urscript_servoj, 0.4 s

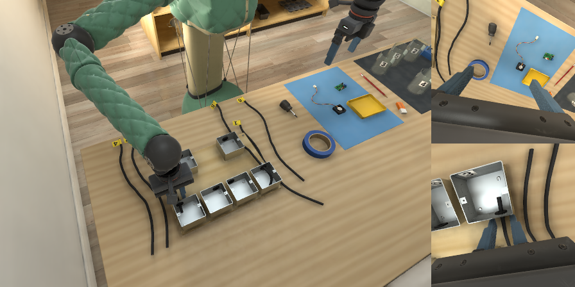R joints 74 75 -77 84 83 -78 -161, 780 -730 845, 15 -3 -99, -18 -98 0, 26. L joints 100 19 -85 92 -80 97 -106, 767 -87 1081, 0 0 -100, 0 100 0, 110. Torso joints 582. Camera 1070 -815 1539, -45 35 -82, 59 81 2
servoj([1.2945, 1.3072, -1.3524, 1.4598, 1.4499, -1.3654, -2.8044]) # right
rq_move(194) # right
servoj([1.7469, 0.3320, -1.4903, 1.6077, -1.4049, 1.6968, -1.8481]) # left
rq_move(0) # left
set_torso([0.582])

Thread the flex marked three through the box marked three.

servoj([1.2648, 1.3535, -1.3539, 1.5273, 1.4789, -1.4026, -2.7914]) # right
